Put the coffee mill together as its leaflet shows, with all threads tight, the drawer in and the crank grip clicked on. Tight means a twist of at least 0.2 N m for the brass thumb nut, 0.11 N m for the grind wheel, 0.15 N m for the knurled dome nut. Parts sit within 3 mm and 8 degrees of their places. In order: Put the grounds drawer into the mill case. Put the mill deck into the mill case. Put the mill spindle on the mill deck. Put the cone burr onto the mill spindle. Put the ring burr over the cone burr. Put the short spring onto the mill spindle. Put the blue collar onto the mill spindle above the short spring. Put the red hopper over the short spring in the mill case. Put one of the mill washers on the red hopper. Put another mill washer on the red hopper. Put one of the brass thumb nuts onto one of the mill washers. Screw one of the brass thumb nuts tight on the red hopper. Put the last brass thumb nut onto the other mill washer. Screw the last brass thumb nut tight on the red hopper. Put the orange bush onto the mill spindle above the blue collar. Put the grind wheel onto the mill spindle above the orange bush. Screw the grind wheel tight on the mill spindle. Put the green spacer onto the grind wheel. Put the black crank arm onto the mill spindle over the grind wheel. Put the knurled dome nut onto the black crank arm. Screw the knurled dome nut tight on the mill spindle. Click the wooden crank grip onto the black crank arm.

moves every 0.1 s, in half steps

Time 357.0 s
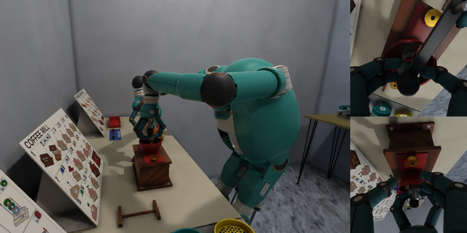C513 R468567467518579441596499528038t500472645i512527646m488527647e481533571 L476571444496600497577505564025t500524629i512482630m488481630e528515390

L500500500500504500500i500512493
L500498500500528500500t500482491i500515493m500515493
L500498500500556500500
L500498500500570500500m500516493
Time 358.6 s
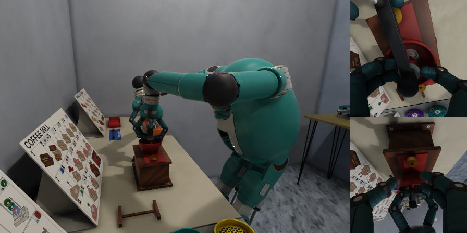C513 R468567467518579441596500528037t500472645i512527646m488525646e481533571 L476571444495600501599505490026t500525630i512483630m488479631e530514388

L500502500t500503500i500497500m500496500
Rm500502501 Lt500508501i500489500m500492500
Rm500505501 Lt500507500
Rm500506501 Lt500502499i500493500m500496499
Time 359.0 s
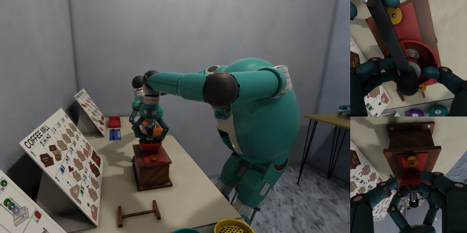C513 R468567467518579441596500528036t500472645i512527646m488523646e481533571 L476571444495600501599505490041t500532630i512474630m488472631e530514388

Lt500499499
L500496500500498500500t500498500
L500482500500488500500
L500468500500476500500
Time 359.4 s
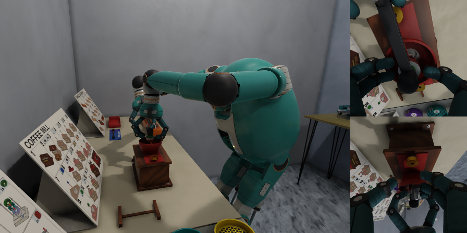C513 R468567467518579441596499528037t500472645i512527646m488527646e481533571 L476569444495600501600505494042t500530629i512471630m488471630e530514388

L500464500500472500500
L500468500500468500500
L500480500500444500500
L500494500500416500500
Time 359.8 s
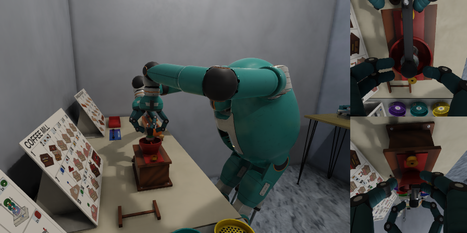C513 R468567467518579441596499528038t500472645i512527646m488527646e481533571 L476563444495600499597505523042t500530629i512471630m488471630e529510389

L500500500500402500500e494492509
L500500500500398500500
L500500500500398500500
L500504500500398500500
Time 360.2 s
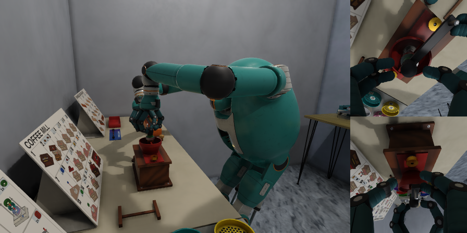C513 R468567467518579441596499528038t500472645i512527646m488527646e481532571 L476563444498600496555505583042t500530629i512471630m488471630e528510391

L500500500500398502500
L502500500500398502500
L500500500502398500500
L500502500502400500500
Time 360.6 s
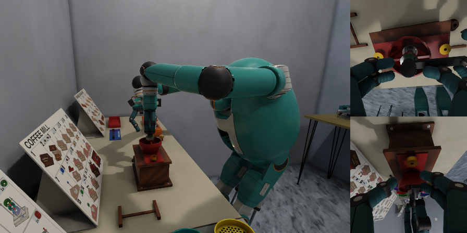C513 R468567467518579441596499528038t500472645i512527646m488527646e481533571 L476563444501600495482505598042t500530629i512471630m488471630e527510392

L500502500500400500500
L500500500500400500500
L500500500500398500500e500494500
L500500500500398500500
